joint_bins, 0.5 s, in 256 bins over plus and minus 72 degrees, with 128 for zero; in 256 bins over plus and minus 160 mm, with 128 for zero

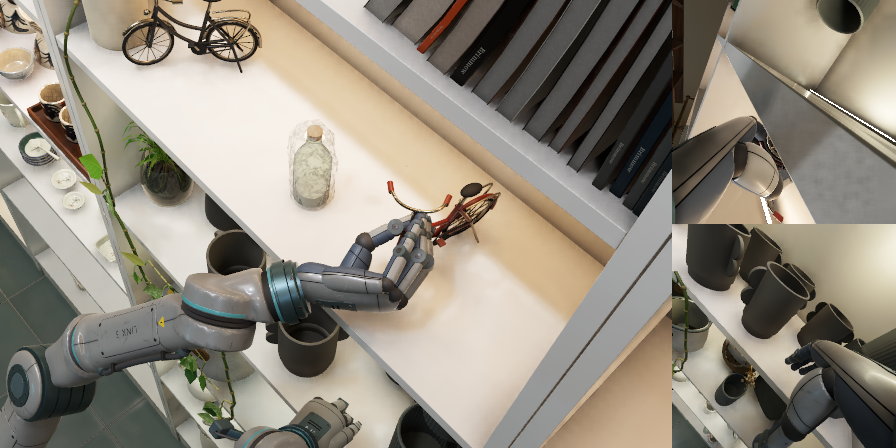R joints 159 52 71 117 77 106 -153, 408 -122 40, 0 0 -100, 100 0 0, 93, tips 15 -10 122, 21 103 119, 4 105 123, -13 105 119, -28 101 98. L joints 143 -3 108 40 -87 -44 -62, 530 -151 463, 94 -5 33, 4 100 5, 0, tips 15 -40 121, 22 -56 122, 5 -52 122, -12 -50 118, -27 -53 107. Torso joints 842. Camera 95 -308 1098, 50 29 -82, 58 -81 7

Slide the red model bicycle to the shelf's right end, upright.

128 128 128 128 128 128 128 255 128 128 128 128 128 128 128 128 128 128 128 128 128 128 128 130 124 125 124 124 132 135 0 129 127 128 128 128 128 128 128 128 128 128 128 128 128 128 128
